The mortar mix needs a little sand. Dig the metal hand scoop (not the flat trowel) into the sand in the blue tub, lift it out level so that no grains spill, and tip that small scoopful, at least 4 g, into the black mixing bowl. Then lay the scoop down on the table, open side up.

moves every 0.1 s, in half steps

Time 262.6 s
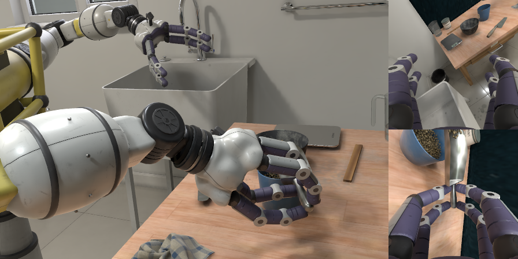C521 R541616442579556523560421486008t530484732i529517734m471520734r471480734e386556346 L482585653568549445427537443202t529617735i529383735m471383735r471617734e330563767

R500506498512500501500
R502492502506498500500e494492498
R502478506500496498500e500488502
R506466524496494498500i500464482e513478509
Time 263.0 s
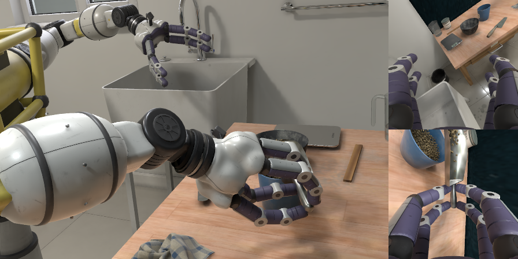C521 R541615443579555526560422483008t530484732i529517734m471520734r471480734e385555345 L482585653568549445427537443202t529617735i529383735m471383735r471617734e331564767

R511464539492496501500e531474518
R518464559492496501500e550472528
R522464577492494499500e561464538
R523472587492494499500
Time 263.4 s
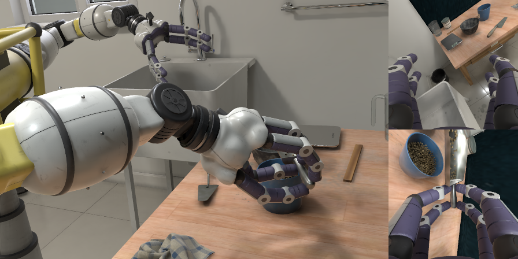C521 R545608454578556526560421490008t530484732i529517734m471520734r471480734e394549350 L482585653568549445427537443202t529617735i529383735m471383735r471617734e331564767

R525476592492494499500
R527480596494494498500
R527482596494494496500e570470557
R525490594494494496500e569470561
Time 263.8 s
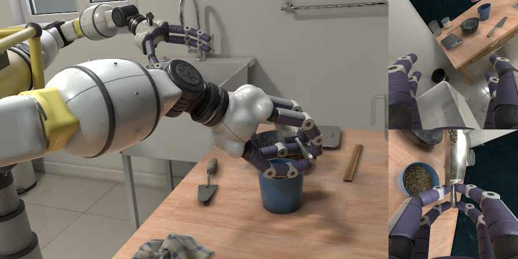C521 R550603473578557526560420497008t530484732i529517734m471520734r471480734e409542361 L482585653568549445427537443202t529617735i529383735m471383735r471617734e331564767

R525494592494494498500e565472561
R522502581494494498500
R517506569494492498500
R514514549492492497500t500525487
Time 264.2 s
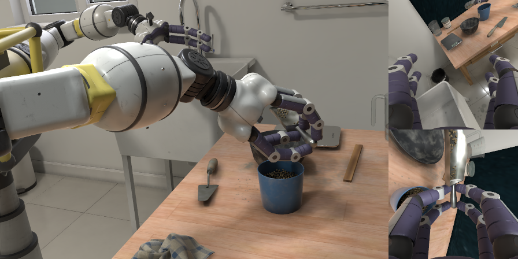C521 R555603490577558526559420504008t530484732i529517734m471520734r471480734e421538374 L482585653568549445427537443202t529617735i529383735m471383735r471617734e331564767

R511518535494494496500
R505514518496496498500
hold
R498498498
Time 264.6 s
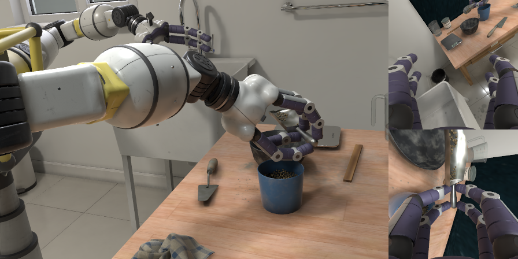C521 R556606495577559526558419509008t530484732i529517734m471520734r471480734e425537378 L482585653568549445427537443202t529617735i529383735m471383735r471617734e331563767

hold
hold
hold
R506490502494494494500
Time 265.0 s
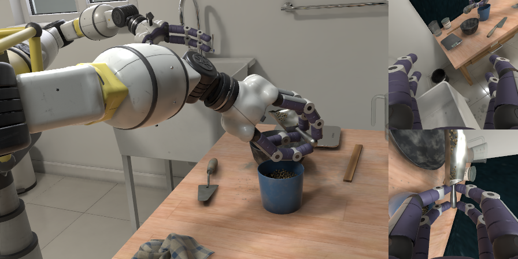C521 R556606495577558526558419509008t530484732i529517734m471520734r471480734e425538377 L482585653568549445427537443202t529617735i529383735m471383735r471617734e331563767

R514480501485490489500
R518474505479486486500
R517472507475484484500e505474518
R515476511471484482500e508472521
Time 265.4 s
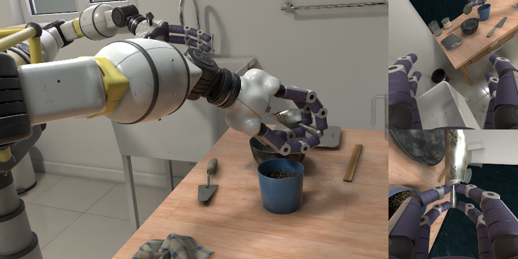C521 R560601496580555526549417526008t530484732i529517734m471520734r471480734e425534379 L482585653568549445427537443202t529617735i529383735m471383735r471617734e331563767

R515478515471486482500e510474523
R513482519471486482500
R512484521471486482500
R506488524469486484500
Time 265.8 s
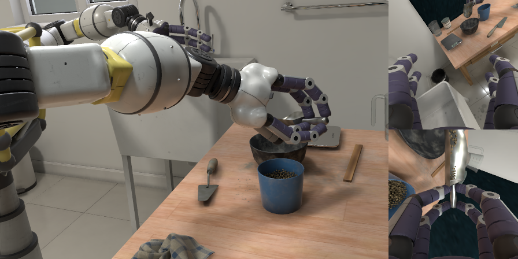C521 R563597499584550523534420549008t530484732i529517734m471520734r471480734e428529384 L482585653568549445427537443202t529617735i529383735m471383735r471617734e331563767

R504490528469488484500
R502488532469488484500
R501488534469488484500
R499482536469488486500
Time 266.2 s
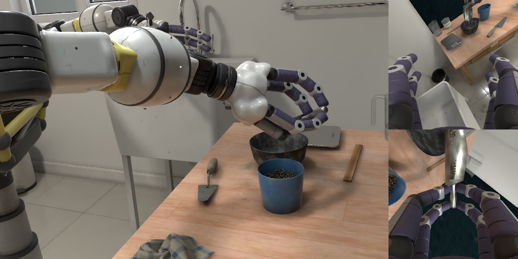C521 R564595505587545520520430569008t530484732i529517734m471520734r471480734e431525391 L482585653568549445427537443202t529617735i529383735m471383735r471617734e331563767

R497480540467488486500
R493480545467488486500e512454555
R491482545467490486500e512456559
R491482545467490486500
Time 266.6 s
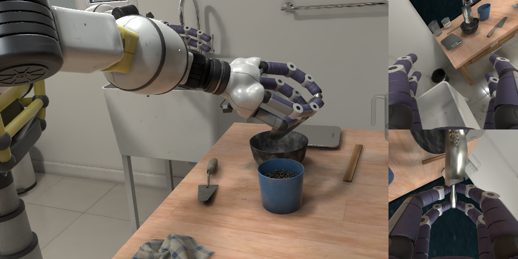C521 R563591514590540518506448585008t530484732i529517734m471520734r471480734e434517402 L482585653568549445427537443202t529617735i529383735m471383735r471617734e331564767

R490484547467492486500
R488484551465492487500
R484484553465492489500
R484486555465492489500
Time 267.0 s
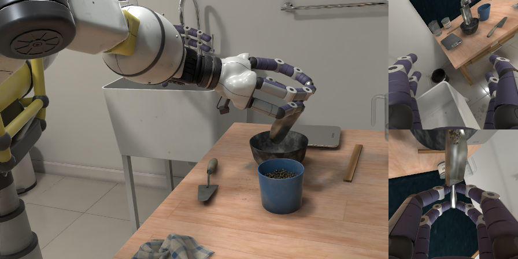C521 R560587524593535514496471596008t530484732i529517734m471520734r471480734e436509415 L482585653568549445427537443202t529617735i529383735m471383735r471617734e331564767

R484488553465492489500
R484492555465492489500
R482494557465494491500
R482500556465496491500
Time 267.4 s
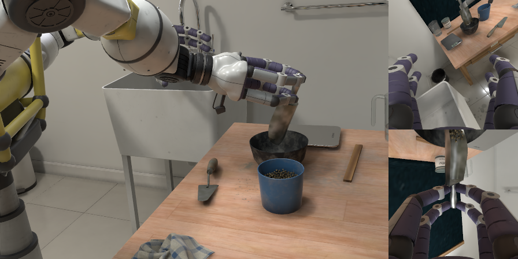C521 R557585535595531511489496599008t530484732i529517734m471520734r471480734e437501431 L482585653568549445427537443202t529617735i529383735m471383735r471617734e331564767

R480504556463494491500
R482506554463494491500
R482506554465496491500
R482512555463496491500
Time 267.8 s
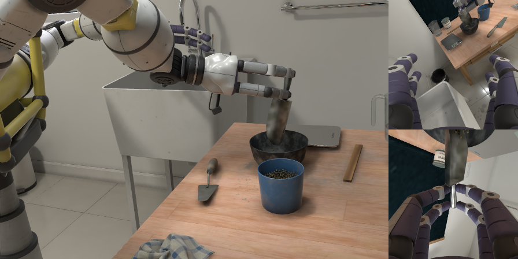C521 R554586546596526508486524596008t530484732i529517734m471520734r471480734e437495450 L482585653568549445427537443202t529617735i529383735m471383735r471617734e331564767

R482516554463496491500
R484518547465498491500
R483520543465498493500
R487522539469498494500
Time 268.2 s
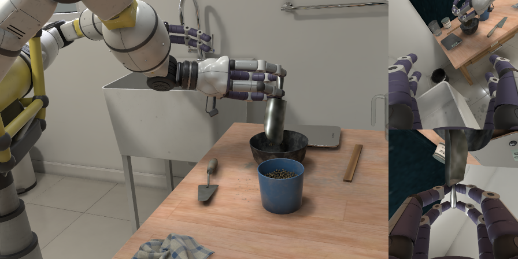C521 R550590556598521504486549586008t530484732i529517734m471520734r471480734e436493470 L482585653568549445427537443202t529617735i529383735m471383735r471617734e331564767

R488520531474498496500
R493512519484500497500
hold
R500500500
